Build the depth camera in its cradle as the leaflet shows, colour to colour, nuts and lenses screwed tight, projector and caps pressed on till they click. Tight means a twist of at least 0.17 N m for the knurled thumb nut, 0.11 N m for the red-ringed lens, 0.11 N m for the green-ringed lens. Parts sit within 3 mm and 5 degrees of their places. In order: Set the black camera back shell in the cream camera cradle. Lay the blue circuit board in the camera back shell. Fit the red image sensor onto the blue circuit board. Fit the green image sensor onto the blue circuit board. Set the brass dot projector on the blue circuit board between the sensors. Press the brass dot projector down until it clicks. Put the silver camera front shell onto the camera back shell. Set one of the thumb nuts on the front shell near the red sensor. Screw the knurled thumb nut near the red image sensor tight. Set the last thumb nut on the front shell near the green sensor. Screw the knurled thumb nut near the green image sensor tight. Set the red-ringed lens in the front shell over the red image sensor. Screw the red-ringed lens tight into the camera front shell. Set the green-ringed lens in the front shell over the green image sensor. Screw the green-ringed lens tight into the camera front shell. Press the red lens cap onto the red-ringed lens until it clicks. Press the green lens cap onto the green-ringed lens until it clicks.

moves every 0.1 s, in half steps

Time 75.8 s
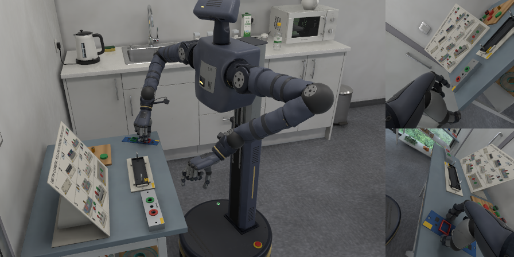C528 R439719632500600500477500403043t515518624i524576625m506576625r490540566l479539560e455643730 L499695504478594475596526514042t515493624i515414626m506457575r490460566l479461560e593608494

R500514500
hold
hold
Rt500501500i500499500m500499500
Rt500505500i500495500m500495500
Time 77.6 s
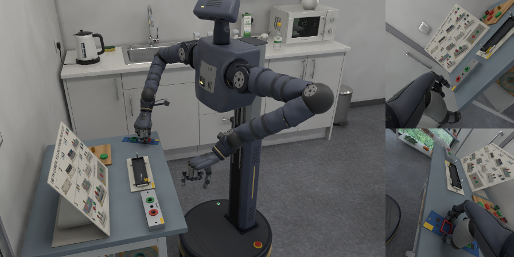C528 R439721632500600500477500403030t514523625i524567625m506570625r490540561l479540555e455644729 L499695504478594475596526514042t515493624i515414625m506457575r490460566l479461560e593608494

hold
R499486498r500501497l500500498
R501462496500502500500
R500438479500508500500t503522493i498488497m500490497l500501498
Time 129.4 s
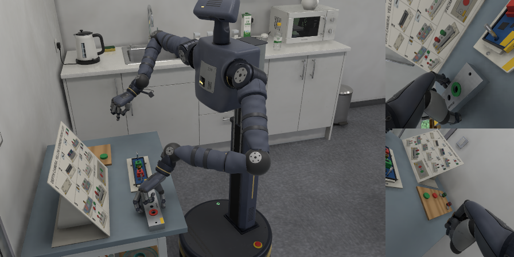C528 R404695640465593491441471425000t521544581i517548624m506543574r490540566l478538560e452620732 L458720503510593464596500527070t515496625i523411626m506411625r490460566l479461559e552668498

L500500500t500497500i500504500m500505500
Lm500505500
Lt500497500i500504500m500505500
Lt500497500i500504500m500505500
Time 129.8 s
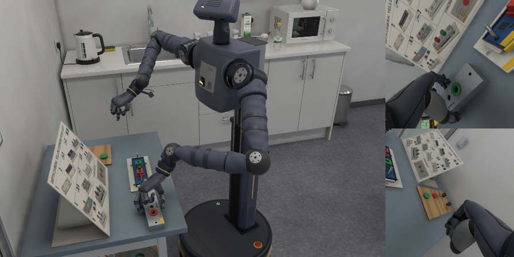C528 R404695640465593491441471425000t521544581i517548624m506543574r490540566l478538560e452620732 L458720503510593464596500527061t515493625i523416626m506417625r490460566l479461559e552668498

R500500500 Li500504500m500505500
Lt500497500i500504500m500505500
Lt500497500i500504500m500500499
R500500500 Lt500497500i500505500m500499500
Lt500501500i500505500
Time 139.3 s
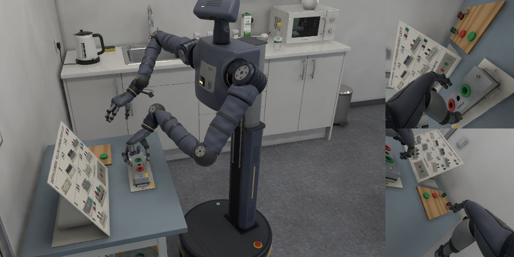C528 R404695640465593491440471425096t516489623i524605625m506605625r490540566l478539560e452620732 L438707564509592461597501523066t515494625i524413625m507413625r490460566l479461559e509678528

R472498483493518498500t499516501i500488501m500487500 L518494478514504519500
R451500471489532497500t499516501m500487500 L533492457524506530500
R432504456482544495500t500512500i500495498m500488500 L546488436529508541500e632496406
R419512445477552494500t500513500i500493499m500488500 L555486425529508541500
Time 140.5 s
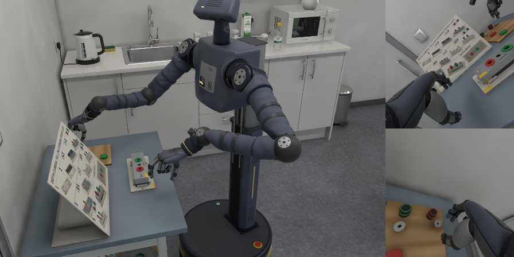C528 R357707610490599497404491525034t515523624i524573625m506571625r490540566l479539559e440678669 L469697520470594482593533516066t515494625i524413625m507413625r490460566l479461559e574650492

R460526479506526473500t501507499i500495500m500497500r500500499l500500499 L552484424489500493500
R479528492504514486500t500499500i500500501m500501500 L554486423489500493500
R490518501503508495500i500499500m500501500r500500501l500500501 L555490425492500494500
Rr500500501l500500501 L551494433494500495500
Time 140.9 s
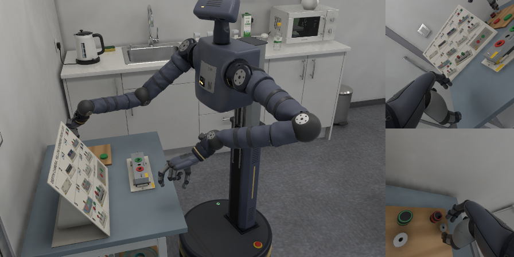C528 R354711607500600500406500535033t515523624i524571626m506571625r490540566l478539559e435673655 L481695503474594476595529514066t515494625i524413625m507413625r490460566l479461559e586631490

L538498445495500497500
L526500463
R499502502 L511502482
L503500495
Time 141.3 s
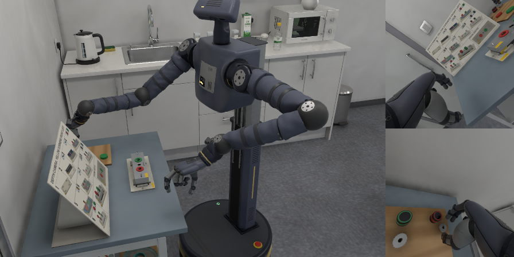C528 R353711608500600500406500535034t515523624i524571625m506571625r490540566l478539560e435673655 L486695496475594475595529513066t515494625i524413625m507413625r490460566l479461559e590621491

hold
hold
R500516500 L500500500
R500532500
R500536500
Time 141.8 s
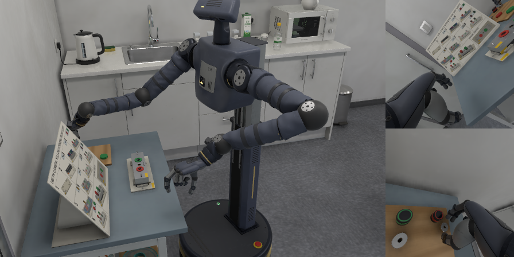C528 R353715608500600500406500535034t515523624i524571625m506571625r490540566l478539560e435673655 L486695497475594475595529513066t515494625i524413625m507413625r490460566l479461559e590621491

R500528500
R500518500
hold
hold
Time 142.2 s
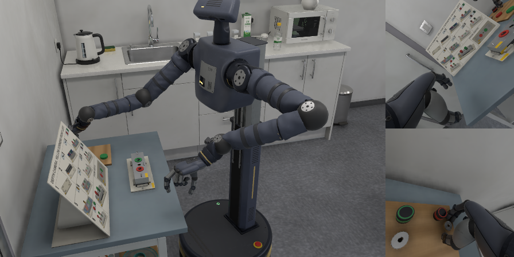C528 R353719608500600500406500535034t515523624i524571625m506571625r490540566l478539560e436674655 L486695497475594475595529513066t515494625i524413625m507413625r490460566l479461559e590621491

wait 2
Rt500503500i500496500m500497500
Rt500504500i500495500m500496500
Ri500495500m500496500
Rt500503500i500495500m500496500
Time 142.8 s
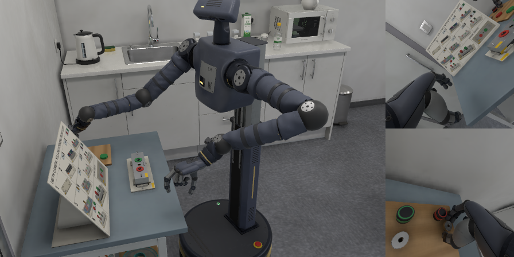C528 R353719608500600500406500535026t515526624i524566625m506568625r490540566l478539560e436674655 L486695497475594475595529513066t515494625i524413625m507413625r490460566l479461559e590621491

Rt500503500i500495500m500496500
Rt500503500i500495500m500496500
Rt500503500i500494500m500496500
Rt500499500i500499499m500496500
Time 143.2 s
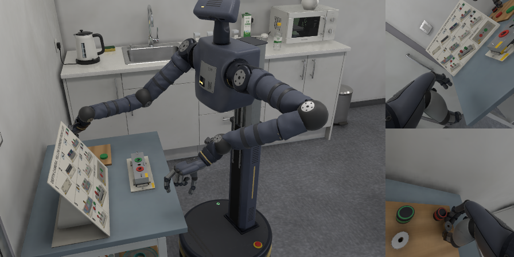C528 R353719608500600500406500535019t515528624i524562626m506563625r490540566l478539560e436674655 L486695497475594475595529513066t515494625i524413625m507413625r490460566l479461559e590621491

Ri500500499m500496500
Rm500495500
Rt500505500i499497500m500499500
Rt501512497i499494499m500498498r500500497l501500498
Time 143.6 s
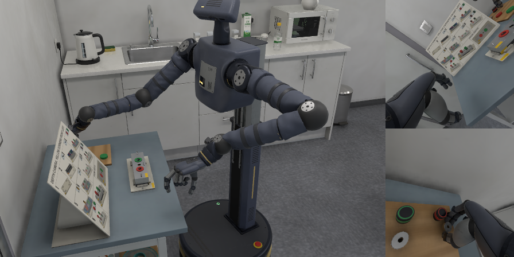C528 R353719608500600500406500535019t515527624i524561625m506560626r490540566l478539560e436674655 L486695497475594475595529513066t515494625i524413625m507413625r490460566l479461559e590621491

Ri499495499
Rt501512497i499495498m500496498r500500497l501501497
Rt501512497i499493498m500495498r500500497l501500497
Rt501512497m500494498r500500497
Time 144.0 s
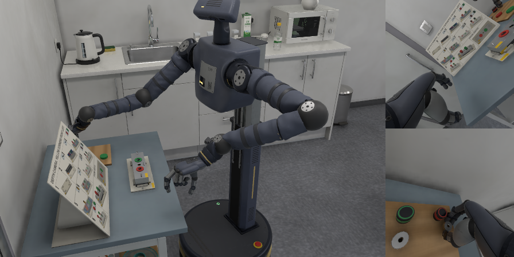C528 R353719608500600500406500535017t515529624i524561625m506561625r490540563l479540557e436674655 L486695497475594475595529513066t515494625i524413625m507413625r490460566l479461559e590621491

Ri499492498r500500497l500500498
R500496500r500500497l500500498
R502476499500498500500m499495498l500500498
R507454496499492504500t501513497r500501497l500501498
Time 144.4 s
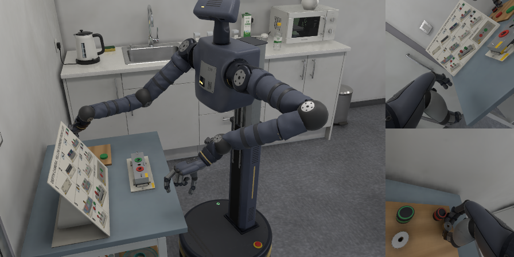C528 R353717608500600500406500534016t515529624i524560626m507560625r490540559l479540554e436674655 L486695497475594475595529513066t515494625i524413625m507413625r490460566l479461559e590621491

R523438485496474516500
R541434477494456527500e518522574
R553440469495444531500t502514496i498492497r499501499l500501498
R557452466497438530500t502516495i498491497m500493497
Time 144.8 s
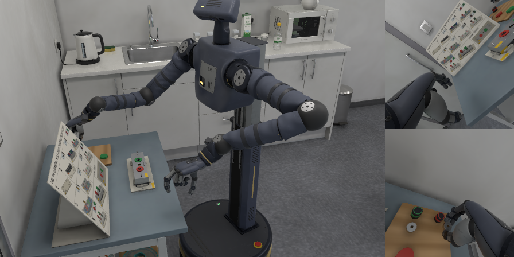C528 R360703603484599495402484507016t515529624i524560626m506560625r490541557l478541552e439677668 L486695497475594475595529513066t515494625i524413625m507413625r490460566l479461559e590621491

R558466464501436525500t502518494i498490496r500501499
R559476461504436522500m500492497r500502499
R559486459506434519500
R559492459510432518500i498489496e493476554
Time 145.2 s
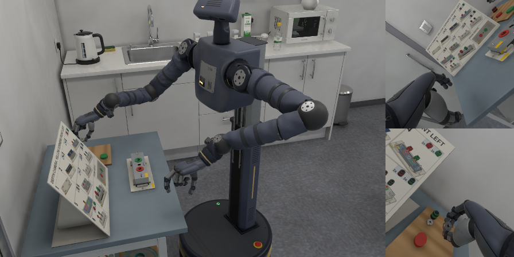C528 R372697594471595486413468461015t515530624i524561625m506560625r490543556l478541551e442678682 L486695497475594475595529513066t515494625i524413625m507413625r490460566l479461559e590621491

R557496460512434517500e485468546
R557498460511434516500
R557500460513434515500
R557500460513432515500
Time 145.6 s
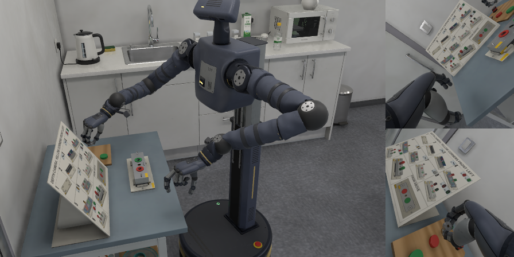C528 R385697585468593480446465423015t515530624i523560625m506560625r490543556l478541551e438670689 L486695497475594475595529513066t515494625i524413625m507413625r490460566l479461559e590621491

R557500460512432513500
R555500460512434513500
R555500460514434512500
R554500459514434512500
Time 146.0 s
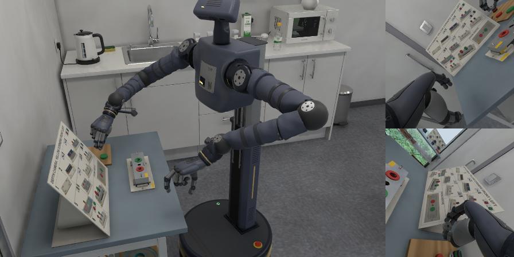C528 R397697577469592474493471404015t515530624i523560625m506560625r490543556l478541551e431660689 L486695497475594475595529513066t515494625i524413625m507413625r490460566l479461559e590621491

R552498459514434512500
R554498459516432512500
R554498459516432510500
R554498457516434510500
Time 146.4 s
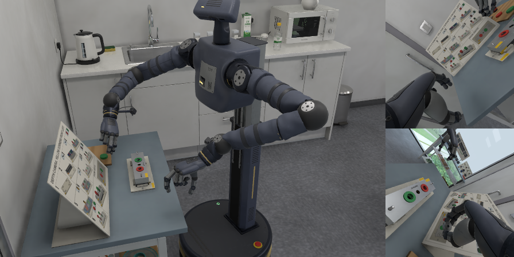C528 R409697568475592471542484411015t515530624i523560625m506560625r490543556l478541551e424653680 L486695497475594475595529513066t515494625i524413625m507413625r490460566l479461559e590621491

R556498456517434509500
R556498456517434509500
R556500458517434509500
R554500459519434509500
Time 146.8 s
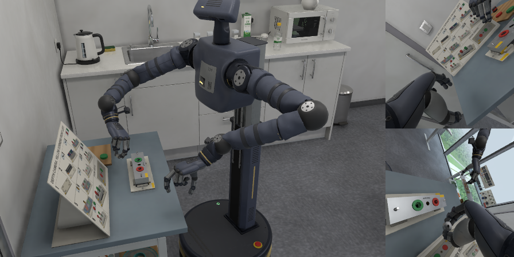C528 R422697559482594472580498440015t515530624i523560625m506560625r490543556l478541551e421652662 L486695497475594475595529513066t515494625i524413625m507413625r490460566l479461559e590621491

R554500459521434506500
R554502457520434504500
R554506457521436502500
R552510457525438501500
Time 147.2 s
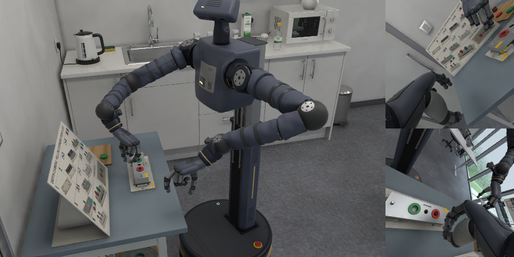C528 R434698550491598480599506486015t515530624i523560625m506560625r490543556l478541551e424648636 L486695497475594475595529513066t515494625i524413625m507413625r490460566l479461559e590621491

R547512461526442496500
R542516465527448494500e570462366
R532522474524460495500e574466386
R520526482514476498500e566484415
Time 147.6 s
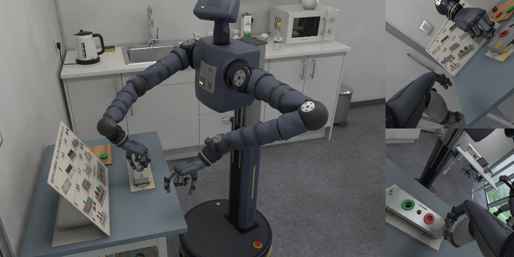C528 R443702543499600497597502525015t515530624i523560625m506560625r490543556l478541551e438641609 L486695496475594475595529513066t515494625i524413625m507413625r490460566l479461559e590621491

R510524493508488498500t502515496i499491497m500494497
Rt502512497i499492497m500496498
R499504502
hold
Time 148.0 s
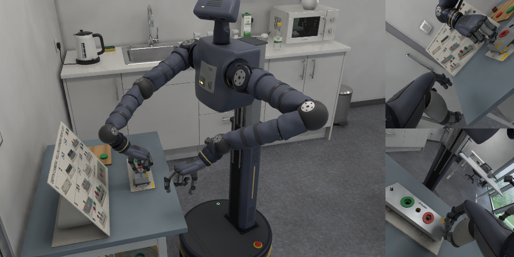C528 R444705542501600500595500530016t515529624i524560625m507560625r490543556l478541551e444641603 L486695497475594475595529513066t515494625i524413625m507413625r490460566l479461559e590621491

hold
R500500500
R498502501
R497506503
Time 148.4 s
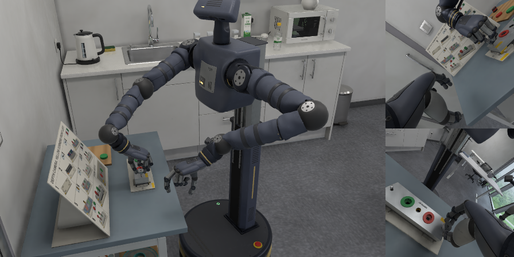C528 R444705542500600500595500530016t515529624i524560625m507560625r490543556l478541551e444641603 L486695497475594475595529513066t515494625i524413625m507413625r490460566l479461559e590621491

R499506502
R498504501
R499502498
R501500498
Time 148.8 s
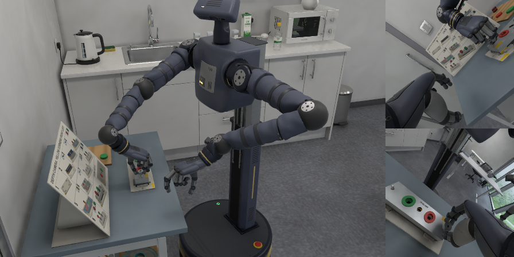C528 R444706542500600500595500530016t515529624i524560625m507560625r490543556l478541551e445642603 L486695497475594475595529513066t515494625i524413625m507413625r490460566l479461559e590621491

R502500499
R501502502
hold
hold
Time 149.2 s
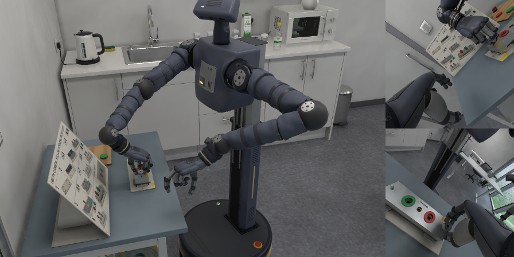C528 R444706542500600500595500530016t515529624i524560625m507560625r490543556l478541551e445642603 L486695497475594475595529513066t515494625i524413625m507413625r490460566l479461559e590621491

R498500501
hold
R500502500
hold
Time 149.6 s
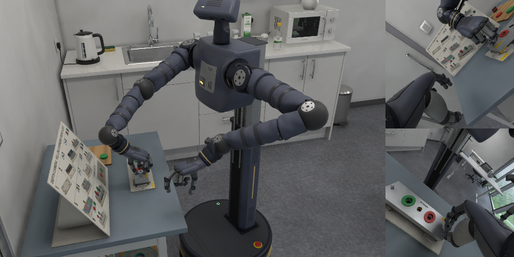C528 R444706542500600500595500530016t515529624i524560625m507560625r490543556l478541551e445642603 L486695497475594475595529513066t515494625i524413625m507413625r490460566l479461559e590621491

hold
hold
R500502500
R500508500
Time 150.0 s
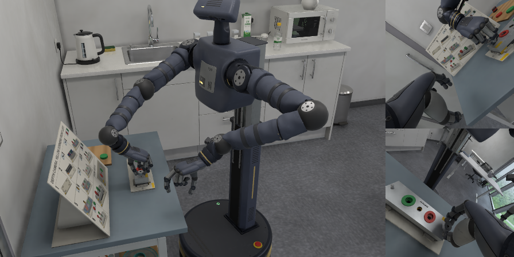C528 R444707542500600500595500530016t515529624i524560625m507560625r490543556l478541551e445642602 L486695497475594475595529513066t515494625i524413625m507413625r490460566l479461559e590621491

R500510500
R500508500500502500500
R500504500500518500500
R500502500500540500500
